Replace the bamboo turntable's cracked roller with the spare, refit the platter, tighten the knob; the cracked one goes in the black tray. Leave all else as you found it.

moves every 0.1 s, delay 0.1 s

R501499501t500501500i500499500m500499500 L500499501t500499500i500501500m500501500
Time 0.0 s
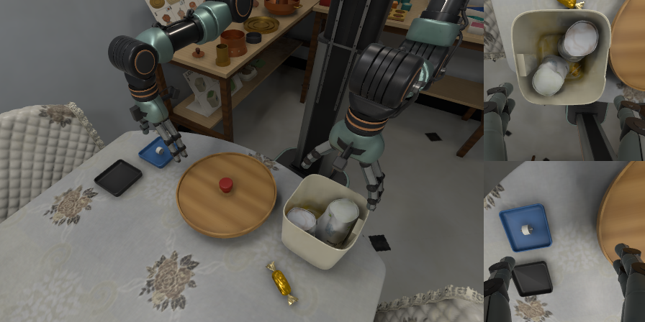C548 R446620375500600500577500436126t500425646i512574647m488574647e491556441 L548605332500600500423500564126t500575645i512426647m488426647e597574389

R501499504500513500500t500509500i500491500m500491500 L500500501496504503500t500491500i500509500m500509500
R502499509500533500500t500512500i500488500m500488500 L499501502490509508500t500488500i500512500m500512500
R504499514500546500500t500511499i500489499m500489499 L500501504485513510500t500489500i500511500m500511500
R504498515500549500500t500508499i500490499m500490499 L500498504482514511500t500492500i500511500m500511500
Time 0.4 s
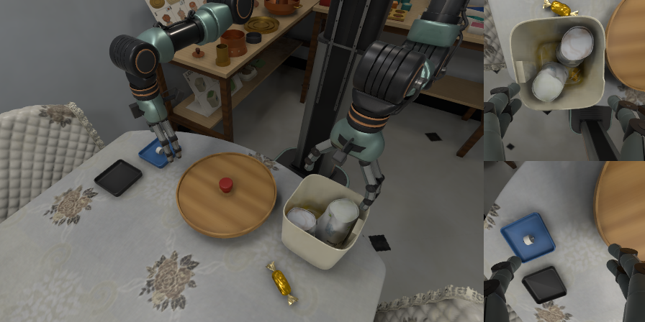C548 R446620378500600500545500411108t500437646i512562647m488562647e493559443 L548606332490599488431502572109t500563646i512438647m488438647e602576396

R503498514500551500500t500506500i500489500m500489500 L500494505481515511500t500494500i500511500m500511500
R503499514500551500500t500506500i500488500m500488500 L500491506481515510500t500494500i500511500m500511500
R503500514500551500500t500506500i500488500m500488500 L500489507481515509500t500494500i500509500m500509500
R503500513500550500500t500507500i500488500m500488500 L501487508482513507500t500493500i500504500m500504500
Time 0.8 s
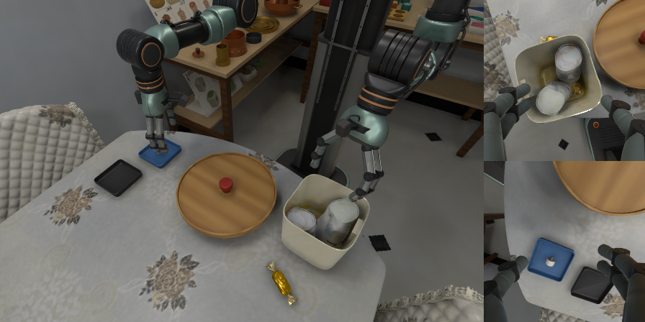C548 R448620384500600500464500407083t500446646i512546646m488546646e495563448 L547602334469588464449517584086t500555646i512452647m488452647e613578410

R503499513500551500500t500508500i500488500m500488500 L503486509481513506500t500492500i500503500m500503500
R503499514500551500500t500509500i500488500m500488500 L503485510480513506500t500501500i500503500m500503500
R504499514500550500500t500509500i500495500m500495500 L504486511479514504500t500492500i500511499m500511499
R504499514500551500500t500509500i500495500m500495500 L505487512478514503500t500497500i500501500m500501500
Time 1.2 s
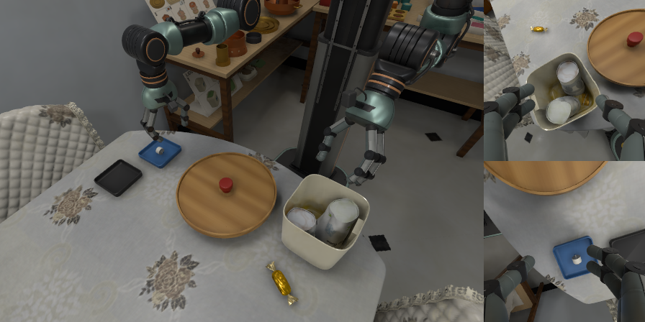C548 R449620389500600500414500449063t500455646i512535647m488535647e498566452 L548596337456574449463536585078t500550646i512456647m488456647e624576424

R503499513500550500500t500509500i500496500m500496500 L506490512478513502500t500494500i500503500m500503500
R503500513500549500500t500501500i500499500m500499500 L506493511479512500500t500500499i500496500m500496500
R503499513500550500500t500507499i500493499m500493499 L505498510478511499500i500497500m500497500
R503500513500551500500t500504500i500498500m500498500 L505501509477510498500
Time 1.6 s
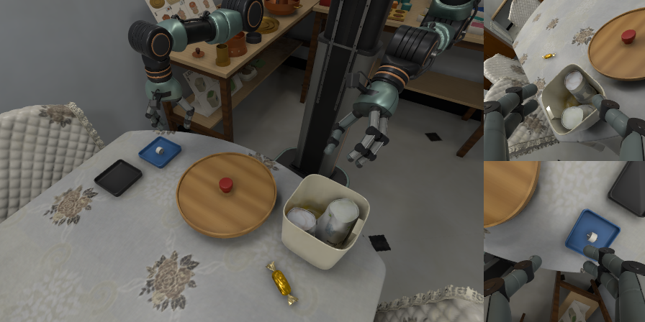C548 R450620395500600500402500521053t500462645i512532646m488532646e499569457 L550593341445555437478563575074t500546645i512456647m488456647e633571438

R503499513500550500500t500505500 L506504508478509497500
R504499513500551500500t500504500i500498500m500498500 L506506507478508496500
R504499513500551500500t500512497i500491498m500491498 L505507506478506495500
R503500513500551500500t500501500i500501500m500501500 L504507506477505495500
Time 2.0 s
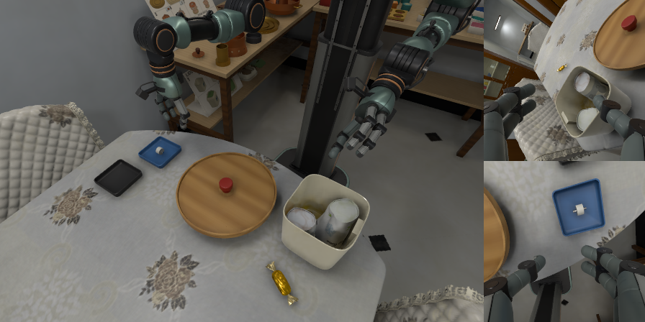C548 R451620400500600500443500582040t500470645i512527646m488527646e501571461 L552595344440537429490585552076t500547645i512454647m488454647e637566446

R503500514500551500500t500498501 L503506505475504495500
R503499514500550500500 L502504505475503495500
R503500513500551500500 L502502506475501495500
R503501512500550499500 L503500507476499496500
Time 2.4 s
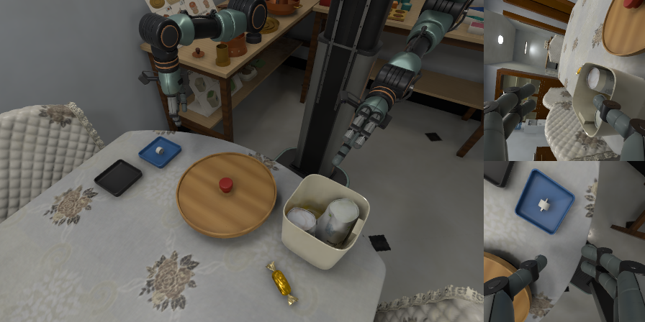C548 R452620406499600500515500599045t500468646i512530646m488530646e503573466 L553597346439514422499598518076t500547645i512454647m488454647e636564451

R503501509500537499500 L503500505483499497500
R501500504500517500500 L501499503492500498500
hold
hold
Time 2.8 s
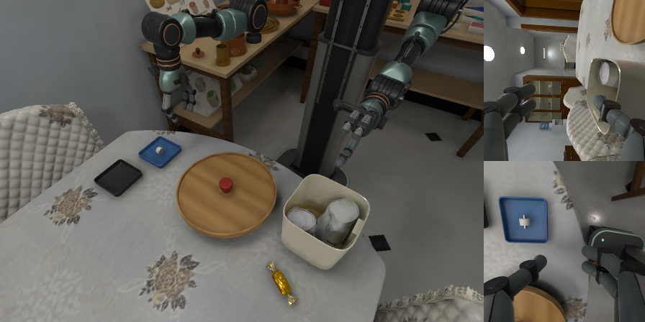C548 R453621408500600500546500589045t500468646i512530646m488530646e503574468 L553597347440504420503600503076t500547645i512454647m488454647e634564451

R501499501500500500500
hold
hold
L501498501
hold
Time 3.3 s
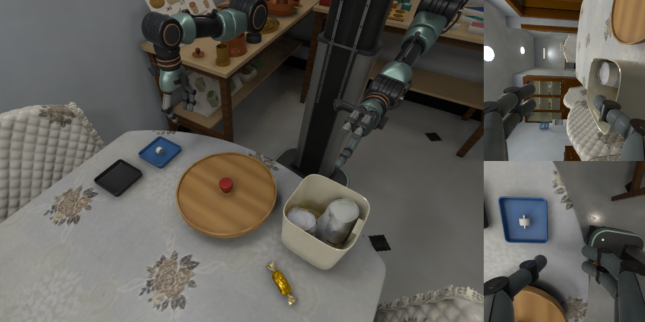C548 R453620408500600500546500589045t500468646i512530646m488530646e503574468 L553597347440504420502600503076t500547645i512454647m488454647e634564451

L501499501
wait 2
B500500501
B502503510
B505507526
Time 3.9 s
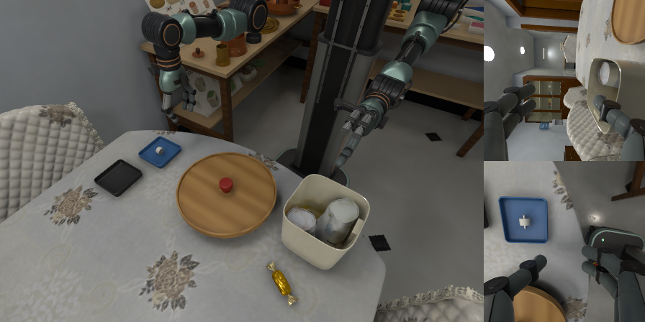C548 R453620407500600500546500589045t500468646i512530646m488530646e503574467 L554596347440504420502600503076t500547645i512454647m488454647e635564452

B509511542
B511515555
B513518564
B513519568
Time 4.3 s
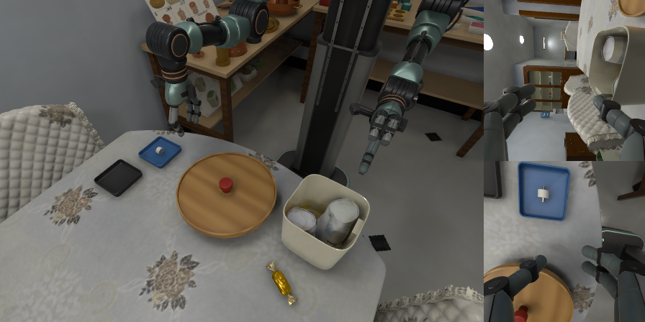C548 R463621385500600500534500594045t500468646i512530646m488530646e505574449 L571596339451504413502600503076t500547645i512454647m488454647e638564454

B513518566
B511515558
B509512548
B506509534
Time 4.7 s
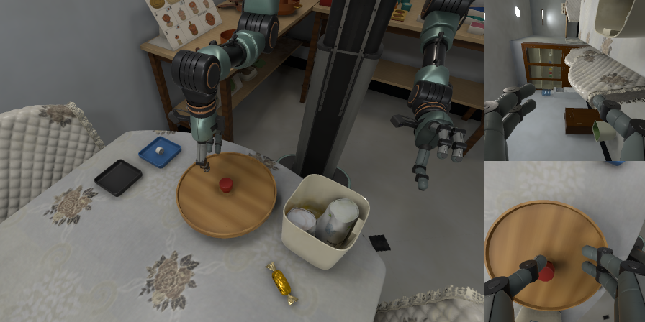C548 R483620357500600500515500599045t500468646i512530646m488530646e512574429 L598597331468504405501600504076t500547645i512454647m488454647e641564457

R499499502 B503504516
hold
hold
hold
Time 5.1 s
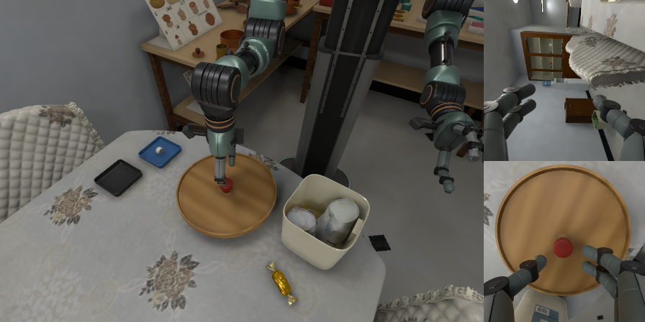C548 R489620351500600500511500599045t500468646i512530646m488530646e513574426 L604596331473504404501600504076t500547645i512454647m488454647e642564458

hold
hold
hold
hold
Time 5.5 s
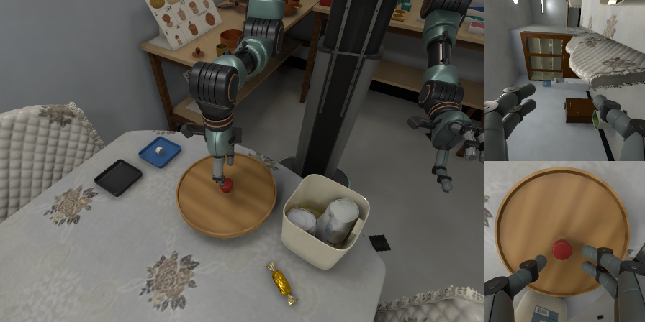C548 R488620351500600500511500599045t500468646i512530646m488530646e513574426 L604596331473504404501600504076t500547645i512454647m488454647e641564457

hold
R501513499t500503500i500498500m500498500
R501525497t500504499
R501525497t500510498i500493499m500493499
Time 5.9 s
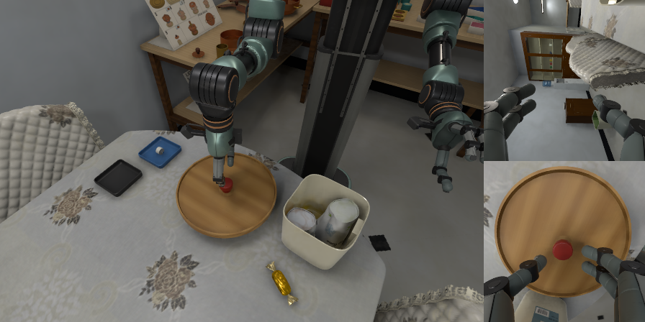C548 R488626350500600500511500599042t500470645i512529646m488529646e513574425 L604596331473504404501600504076t500547645i512454647m488454647e641564457

R501518499t500503500i500498500m500498500
R501509500t500498500
Rt500496501i500502501m500502501
hold
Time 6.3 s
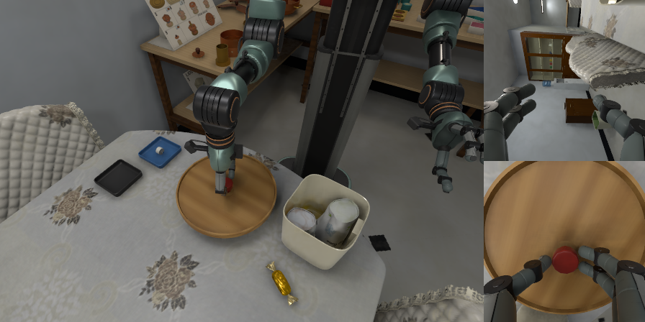C548 R488631350500600500511500599037t500473645i512527646m488527646e513574425 L604596331473504404501600504076t500547645i512454647m488454647e641564457

Ri500501500m500501500
R500499501
hold
R500498502
hold
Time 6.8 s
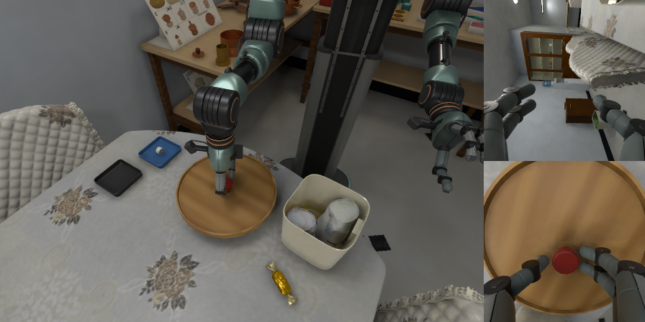C548 R488631350500600500511500599040t500471645i512528647m488528647e513574425 L604596331473504404501600504076t500547645i512454647m488454647e641564457

hold
hold
Rt500504500i500496500m500496500
R500500501t500505500i500495500m500495500
Rt500505500i500495500m500495500
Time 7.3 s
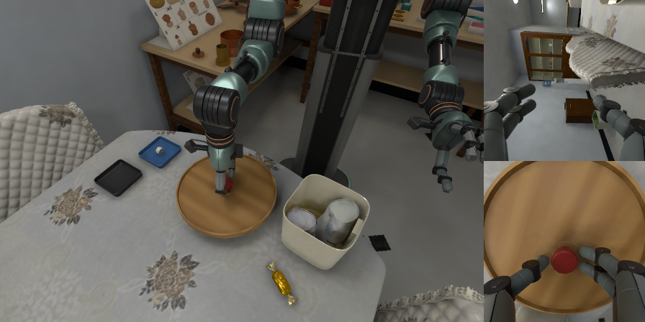C548 R488631350500600500511500599034t500474645i512525647m488525647e513574426 L604596331473504404501600504076t500547645i512454647m488454647e641564457

R501499501500499500500t500505500i500495500m500495500
R501499501500498500500t500499500i500495500m500495500
R500499501500494500500t500499500i500495500m500499500
R500499501500476500500t500502500i500499500
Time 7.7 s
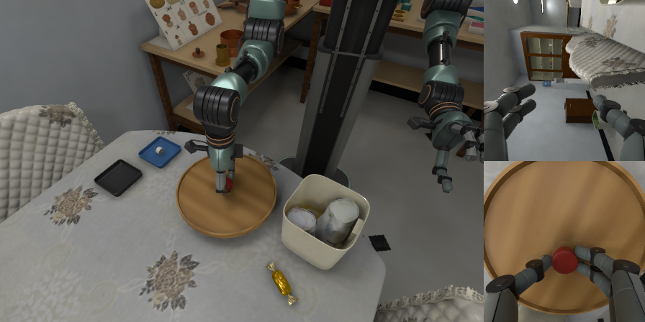C548 R488631350500600500507500600030t500475646i512520647m488522647e513574426 L604596331473504404501600504076t500547645i512454647m488454647e641564457

R500499500500456500500t500513496i500494498m500493498
R501499500500446500500t500522492i500488495m500486495
R501499501499443500500t500520492m500486495
R501499502499443500500t500521492i500486495m500484494
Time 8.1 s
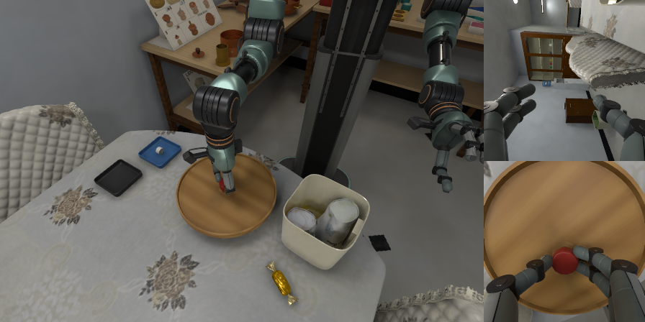C548 R488631350500600500447500585025t500478645i512519646m488521646e513574425 L604597331473504404501600504076t500547645i512454647m488454647e641564457

R500499502500444501500t500523491i500485495m500482494
R500499502500444501500t500525489i500484494m500480493
R500499503500444500500
R499499503500443500500
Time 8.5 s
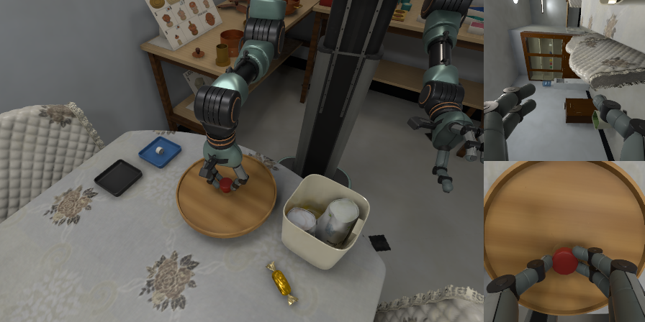C548 R489631350500600500402500519024t500478645i512518646m488521646e514574425 L604596331473504404501600504076t500547645i512454647m488454647e642564457

R499499503500444500500
R499499502500444501500
R498499502500444501500
R498499502500444500500
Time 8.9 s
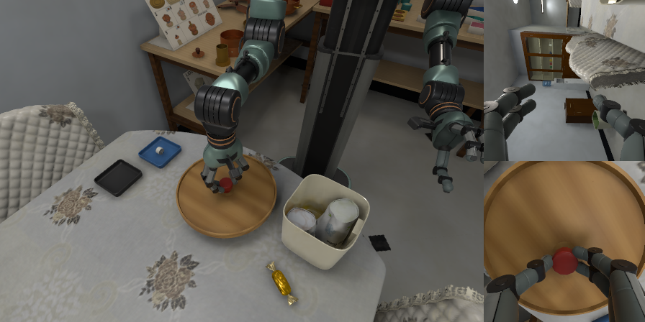C548 R489631350500600500420500440024t500478645i512518646m488521646e514574426 L604596331473504404501600504076t500547645i512454647m488454647e641564457

R497499502500443500500
R497499501500444501500
R497499501500445501500
R497499500500443501500
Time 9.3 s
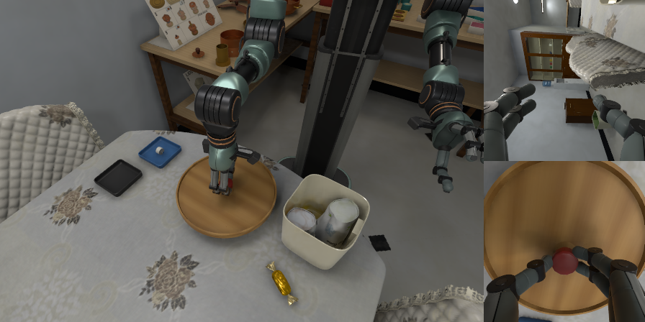C548 R489631350500600500492500400024t500478645i512518646m488521646e514574426 L604596331473504404501600504076t500547645i512454647m488454647e641564457

R497499500500444500500
R497499500499443500500
R497499499499443500500
R498499499499444501500
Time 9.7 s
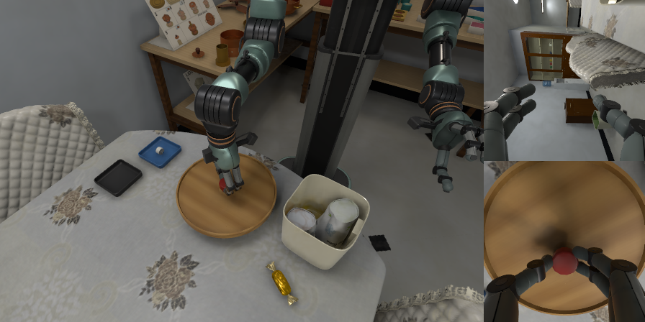C548 R489631351501600500568499426024t500478645i512518646m488521646e513574426 L604596331473504404501600504076t500547645i512454647m488454647e641564457

R498499498500443501500
R499499498500443501500
R499499498500443500500
R499499498499444500500
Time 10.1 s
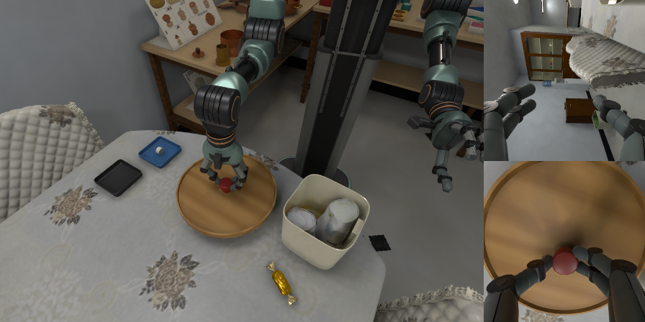C548 R489631351500600500600500501024t500478645i512518646m488521646e513574426 L604596331473504404501600504076t500547645i512454647m488454647e641564457

R500499499499444500500
R500499499499444500500
R501500499500447500500
R501500499500468500500
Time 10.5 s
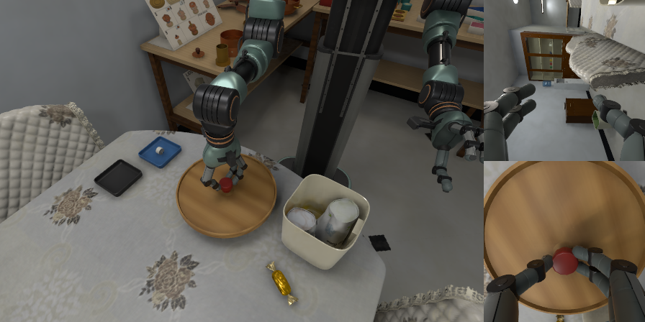C548 R488631350500600500567500574024t500478645i512518646m488521646e513574426 L603596331473504404501600504076t500547645i512454647m488454647e641564457

R501499500500488500500
R501499500499498500500
hold
Rt500522491i500486495m500482493
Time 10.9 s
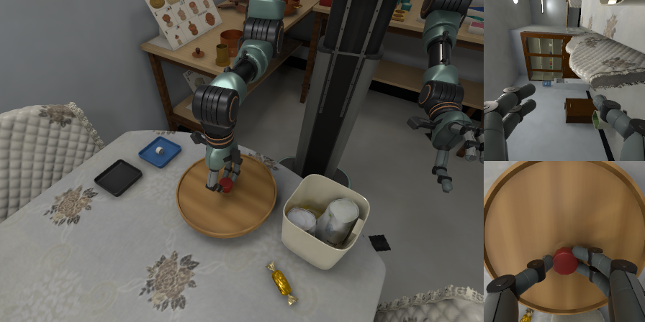C548 R488631350500600500551500586024t500478645i512518646m488521646e513574426 L604596331473504404501600504076t500547645i512454647m488454647e641564457

Rt500511496i500493498m500490497
R502500500500502500500t500501500i500499500m500499500
R502500500500504500500t500499500i500501500m500501500
R501499500500508500500t500498500i500502500m500502500
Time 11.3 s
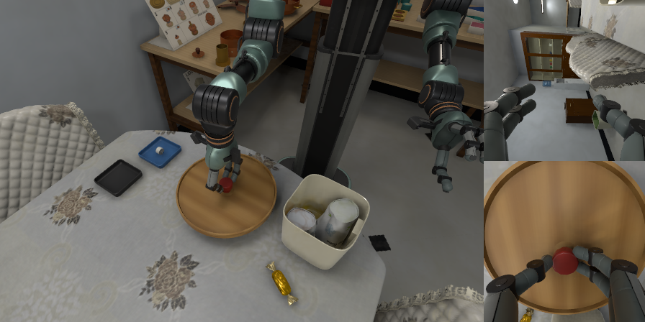C548 R488631350500600500552500585027t500477645i512519646m488522647e513574426 L604596331473504404501600504076t500547645i512454647m488454647e641564457

R501499500500520500500t500497500i500504500m500504500
R501499500500538500500t500497500
R500499501500551500500i500503500
R500499501500555500500t500499500i500501500
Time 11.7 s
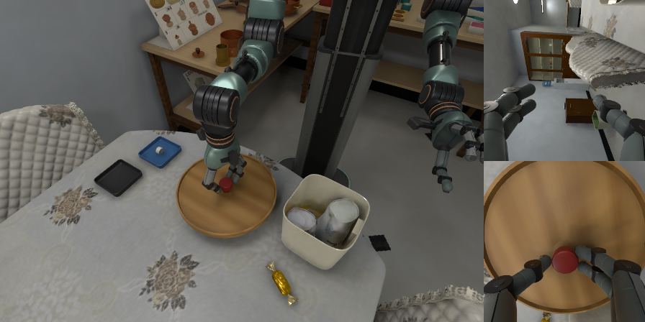C548 R489631350500600500581500558034t500473645i512523646m488526647e513574426 L604596331473504404501600504076t500547645i512454647m488454647e641564457

R500499501500556500500i500502500
R500499501500556500500i500502500
R500499501500557500500t500499500i500502500m500501500
R500499501500556500500
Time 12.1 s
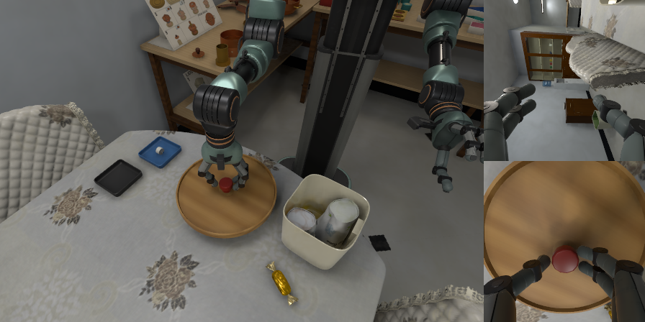C548 R488631350500600500595500469036t500473645i512526646m488526647e513574426 L604596331473504404501600504076t500547645i512454647m488454647e641564457

R501499501500555500500i500501500
R501499501500555500500
R500499501500555500500
R500500501500557500500
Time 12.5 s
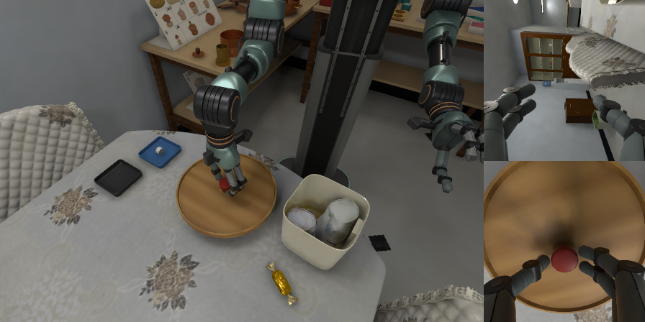C548 R488631350500600500551500414038t500472645i512526646m488527647e513574426 L604596331473504404501600504076t500547645i512454647m488454647e641564457

R500500501500555500500
R501499501500555500500
R501498501500556500500
R500498501500556500500
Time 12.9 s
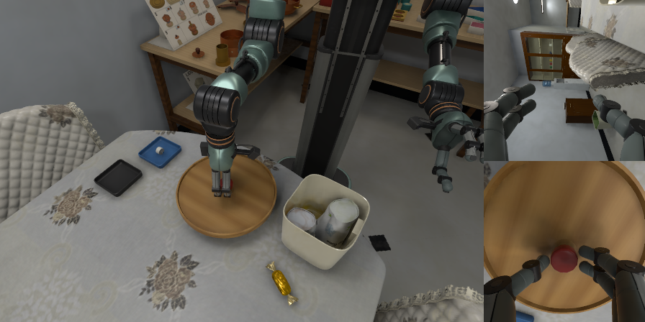C548 R488631350500600500462500408038t500472645i512527646m488527647e514574426 L604596331473504404501600504076t500547645i512454647m488454647e641564457

R500499501499555500500
R500500501499556500500
R500500501500555500500
R500499501500556500500
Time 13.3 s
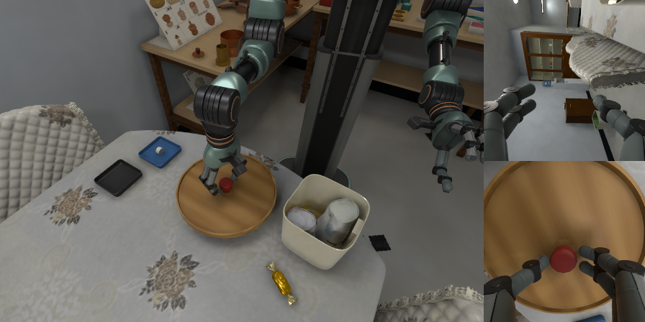C548 R488631350500600500406500465038t500472645i512527646m488527647e513574426 L604596331473504404501600504076t500547645i512454647m488454647e641564457

R501499500500556500500
R501499501500555500500
R500499501500556500500
R500499501500555500500
